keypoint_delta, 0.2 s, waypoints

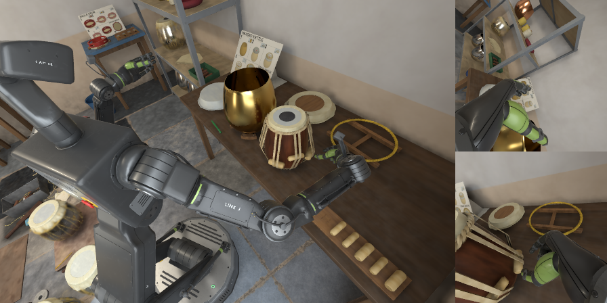R 261 687 539, -52 66 54, 80 16 58, 22, tips 15 21 124, 15 72 125, 6 43 74, -10 40 66, -22 39 60. L -384 331 845, 96 -11 27, 25 -17 -95, 96, tips 15 12 123, 21 -106 124, 4 -106 125, -13 -107 122, -28 -104 102. Base. Camera 821, -13 74 66, 98 17 0

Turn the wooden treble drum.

R501493519505521475507515489t500500500i500500500m500500500r500500500l501500500 L499500499501499500501499501 B500500500
